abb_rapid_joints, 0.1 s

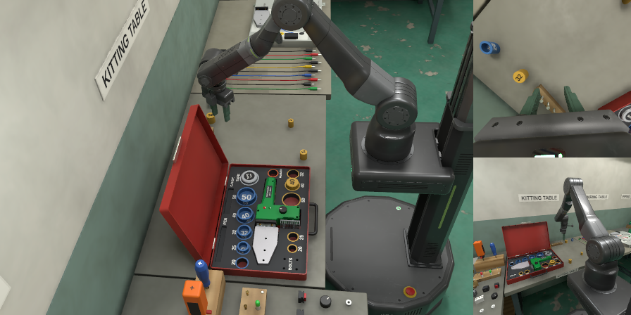R joints 6 52 73 0 55 -62, 627 -121 92, 0 0 -100, -84 55 0, 48. Torso joints 435. Base. Camera 313 1118 1191, 15 -68 -72, -99 -12 -9
MoveAbsJ [5.5,51.6,73.0,0.0,55.3,-62.4], vmax, fine, tool0;
g_MoveTo 47.7;
Set_torso [435.2];
Set_base [0.0,0.0,0.0];

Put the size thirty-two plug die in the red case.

MoveAbsJ [8.7,56.3,63.9,-0.1,59.7,-65.9], vmax, fine, tool0;
Set_base [-0.1,0.1,0.0];
